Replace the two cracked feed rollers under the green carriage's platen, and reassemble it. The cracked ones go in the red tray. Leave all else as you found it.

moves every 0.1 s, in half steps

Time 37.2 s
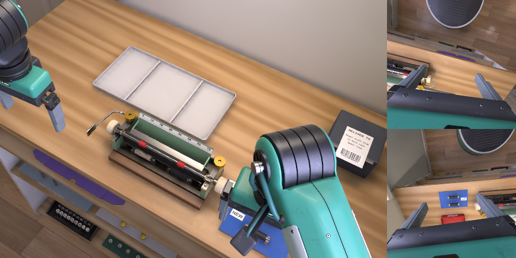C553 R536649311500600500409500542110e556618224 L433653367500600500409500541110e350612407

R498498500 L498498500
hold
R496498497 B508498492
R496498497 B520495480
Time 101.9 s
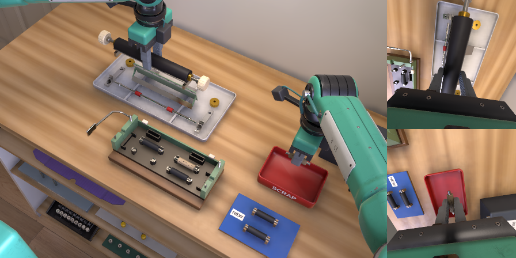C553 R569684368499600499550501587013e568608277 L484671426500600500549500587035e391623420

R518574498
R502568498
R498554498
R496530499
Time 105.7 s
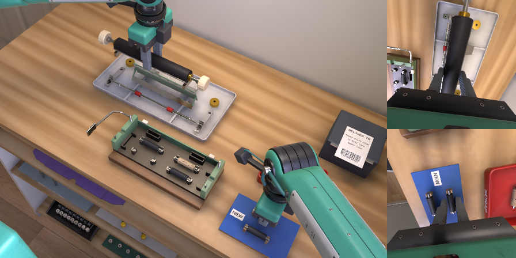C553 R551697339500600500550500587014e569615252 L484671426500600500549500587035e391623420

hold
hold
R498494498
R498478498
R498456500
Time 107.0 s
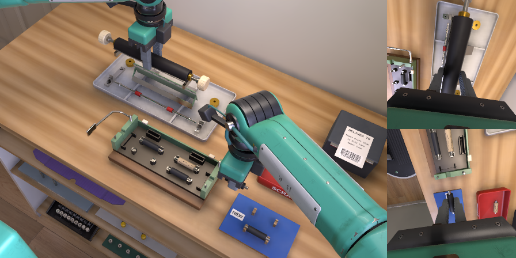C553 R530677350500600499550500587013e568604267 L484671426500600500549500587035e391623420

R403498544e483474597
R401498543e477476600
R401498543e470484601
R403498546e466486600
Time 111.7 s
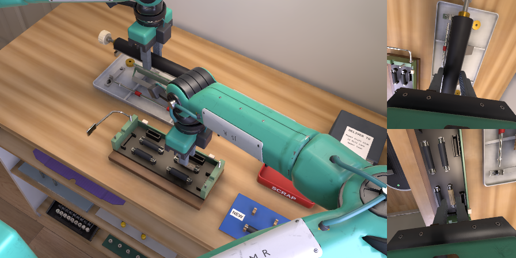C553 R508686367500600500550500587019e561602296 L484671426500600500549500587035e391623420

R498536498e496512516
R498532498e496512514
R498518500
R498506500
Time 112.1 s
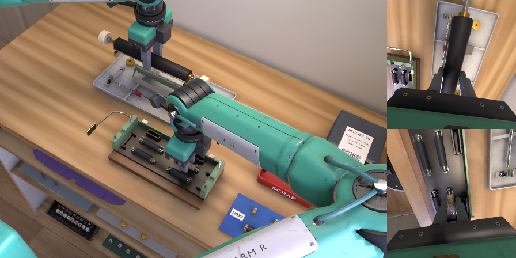C553 R508693367500600500550500587019e561605298 L484671426500600500549500587035e391623420

hold
R498498498500500498481
hold
R498498498500500500500
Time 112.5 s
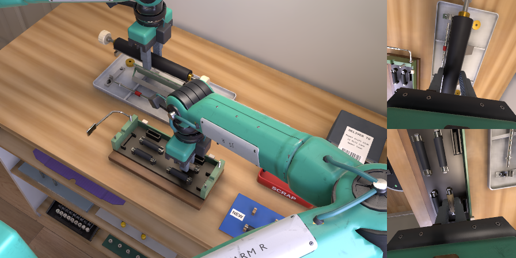C553 R508693367501600500550499587013e561605298 L484671426500600500549500587035e391623420

hold
R498494500
R498480500
R498462500
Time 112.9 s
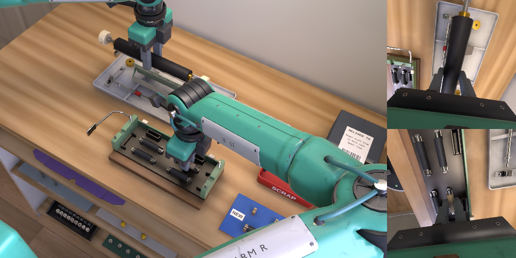C553 R508691367500600500550500587013e561604298 L484671426500600500549500587035e391623420

R500442498
R508432497
R537444495
R570466491e514494453
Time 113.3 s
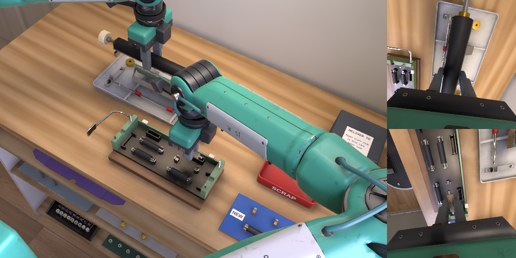C553 R511679367500600500550500587013e562600292 L484671426500600500549500587035e391623420

R592486488
R596498489
R598504489
R598502489
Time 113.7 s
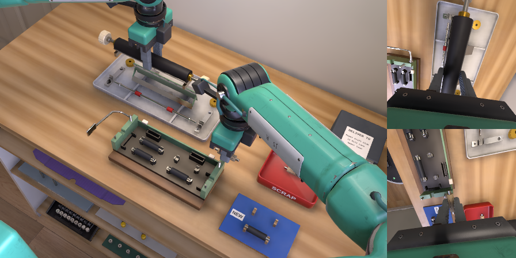C553 R532678365500600500550500587013e566602280 L484671426500600500549500587035e391623420

R598502489e509512463
R598502489e506508471
R598504489
R596510489
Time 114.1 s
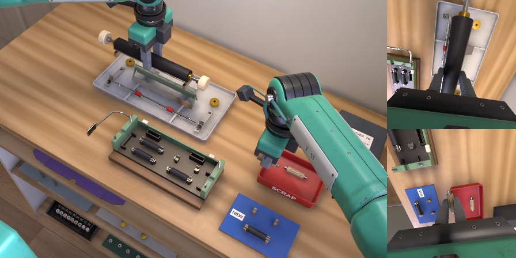C553 R553679363500600500550500587013e568605272 L484671426500600500549500587035e391623420

R582528491
R563548494
R535564497
R512570498e502524516
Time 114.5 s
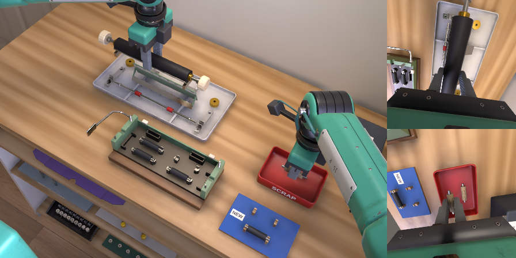C553 R568689361500600500550500587013e569611270 L484671426500600500549500587035e391623420

R500566498e501522522
R498550498e500516518
R496528497e500512512
hold
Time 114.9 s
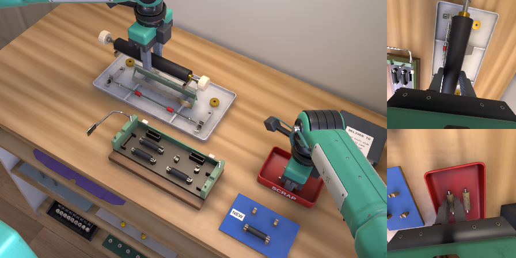C553 R568700361500600500550500587013e569614272 L484671426500600500549500587035e391623420

hold
hold
R496500497500500500510
R496500497500500500507
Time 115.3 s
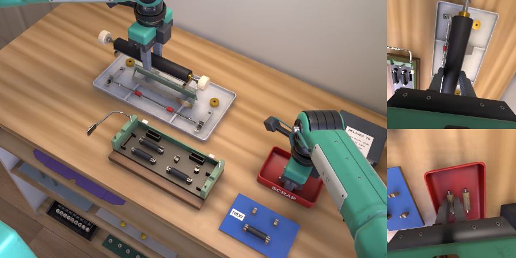C553 R568700361500600500550500587021e569614272 L484671426500600500549500587035e391623420

R498500500
hold
R496494499
R496472499
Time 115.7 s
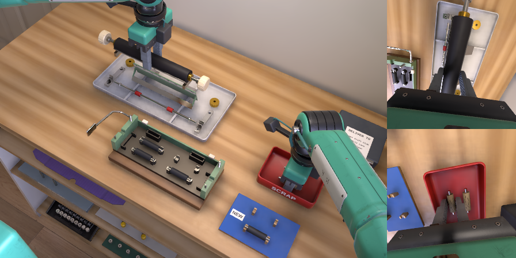C553 R568700361500600500550500587020e569614273 L484671426500600500549500587035e391623420

R496448497
R488426484
R476422469
R461444446
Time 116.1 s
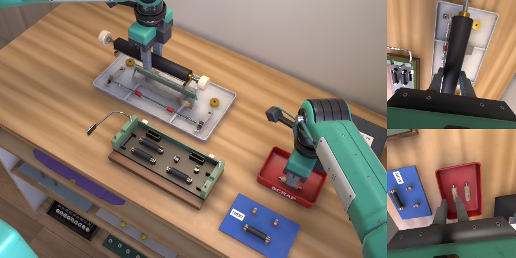C553 R566687358500600501550499587020e569610267 L484671426500600500549500587035e391623420

R447476426e500496437
R441492415e499504431
R439496413e497512429
R439498415e495516431
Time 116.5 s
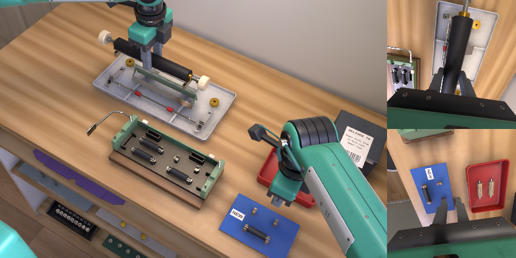C553 R555684342501600501550499587020e569611251 L484671426500600500549500587035e391623420

R442504422e492516438
R457518444e495516463
R476530469
R489524488
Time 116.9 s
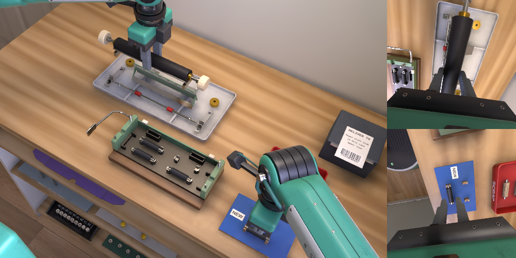C553 R546688330500600501550499587020e568614241 L484671426500600500549500587035e391623420

hold
hold
hold
hold
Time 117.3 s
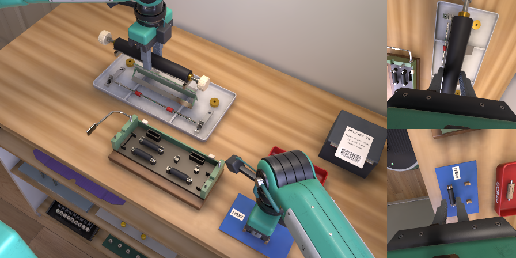C553 R546689329500600500550500587020e568615241 L484671426500600500549500587035e391623420

hold
R498514500
R498530500
R498536498
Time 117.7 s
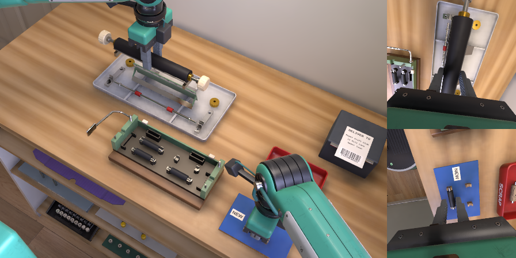C553 R546694330500600500550500587020e568616242 L484671426500600500549500587035e391623420

R498532500
R498520498
hold
hold
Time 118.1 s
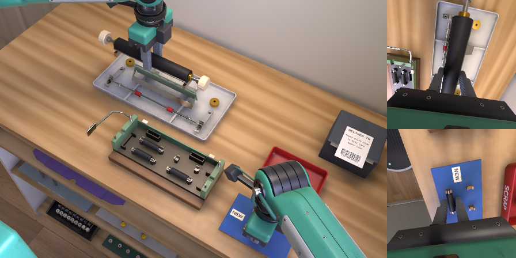C553 R546698330500600500550500587020e568617242 L484671426500600500549500587035e391623420

R496496499500500500480
hold
hold
hold
R498494500
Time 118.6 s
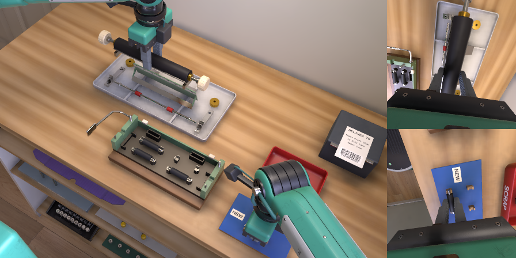C553 R546697330500600500550500587013e568617243 L484671426500600500549500587035e391623420

R498478500
R498456500
R496432499
R491416505
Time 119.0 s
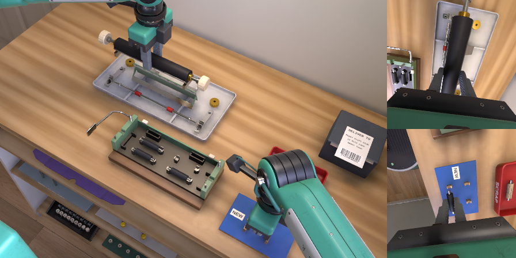C553 R546687330500600500550500587013e568616241 L484671426500600500549500587035e391623420

R471422524
R449442546
R433470564
R426488571
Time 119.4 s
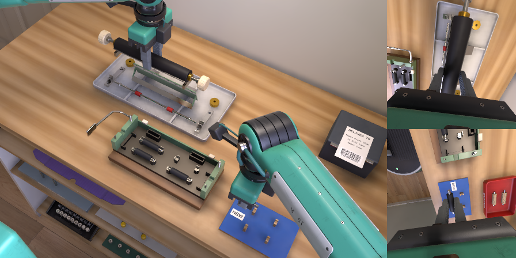C553 R535677340500600500550500587013e569609252 L484671426500600500549500587035e391623420

R422498572e497468613
R422498572e489468616
R422498570e483474613
R424498571e477482612
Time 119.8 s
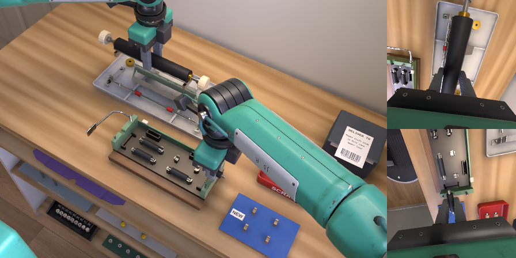C553 R521677354500600500550500587013e567603275 L484671426500600500549500587035e391623420

R426506569e474488605
R435516562
R456530539
R480538515
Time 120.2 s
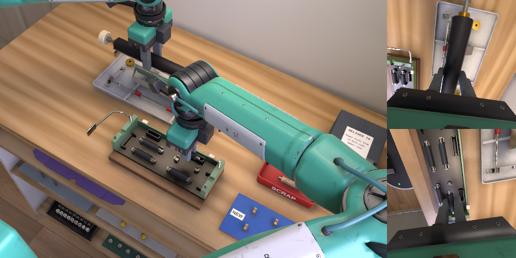C553 R508682367500600500550500587013e562602294 L484671426500600500549500587035e391623420

R494526501
R498508498
hold
hold
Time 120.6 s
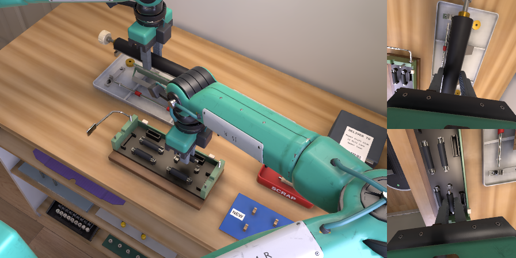C553 R508685367500600500550500587013e562604296 L484671426500600500549500587035e391623420

R500514498
R500528498
R498530498
R498522498
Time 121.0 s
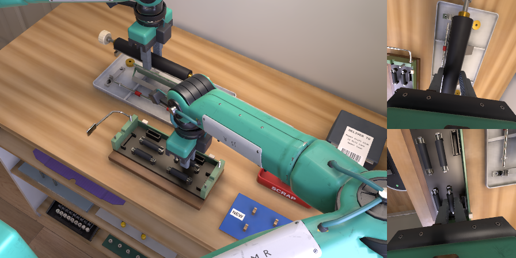C553 R508690367500600500550500587013e562606297 L484671426500600500549500587035e391623420

R498514498
R500508498
R498504498
R496504499
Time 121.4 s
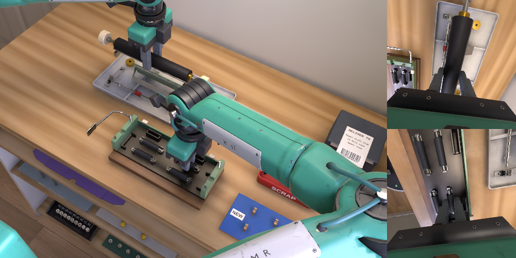C553 R508692367500600500550500587013e562607297 L484671426500600500549500587035e391623420

R496504499
R498504498
hold
hold
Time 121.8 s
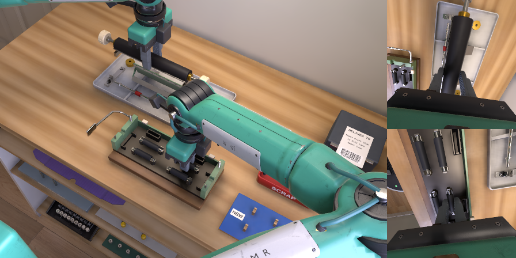C553 R508693367500600500550500587013e562608297 L484671426500600500549500587035e391623420

R498502498500500500510
R498502498500500500506
hold
hold
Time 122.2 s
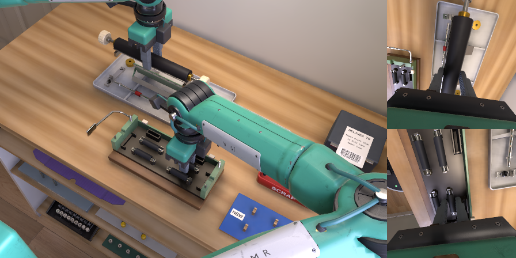C553 R508693367500600500550500587019e562608297 L484671426500600500549500587035e391623420

R498482500
R498456498e497476496
R507430495e501464480
R522416487e505464462
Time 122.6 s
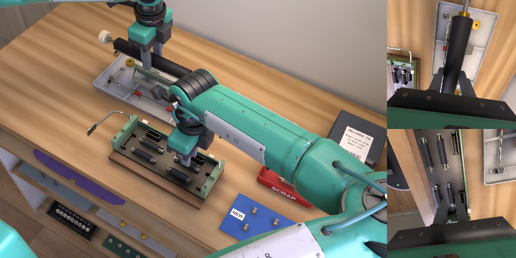C553 R509683367500600501550500587019e562604295 L484671426500600500549500587035e391623420

R546426474
R572456461
R588482457500496500500 L502494484
R592492460500488500500 L508496459
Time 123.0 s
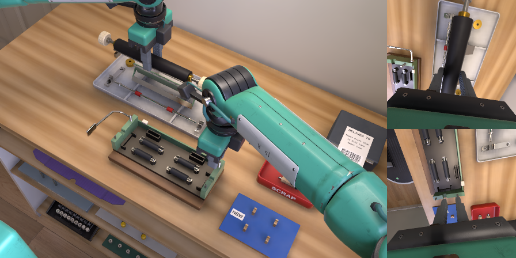C553 R522675360500600501549500587019e566602279 L484671425500600500549500587035e391623420

R581492468500470500503e512514439 L511496431
R563494478500442498500e505508462 L514496409
R552496487500422498500 L516494399
R549496492500416498500 L516496395
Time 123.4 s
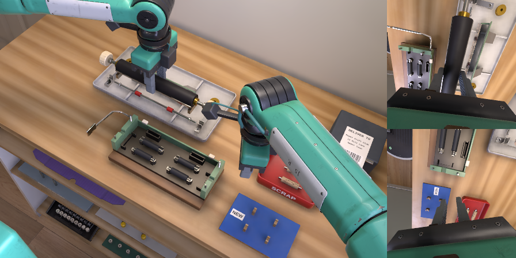C553 R539674355499600501506499600022e568605267 L488671405500600500549500587035e395623419

R551496495500416498500 L518496395e540500485
R551498495500416498500 L518496395e545494482
R549498494500416500500e502512488 L518496395
R549498494500416500500e501510490 L518500393
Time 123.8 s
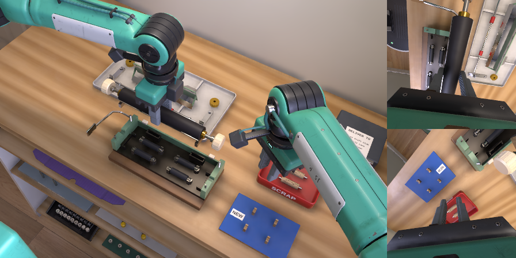C553 R551674354499600500447499585022e569608263 L493672383500600500549500587035e404623415

R549496496500418498500e501502492 L514506407
R545500496500422498500 L509528431
R533498498500442500500 L504542458
R514496500500472500500 L500546482
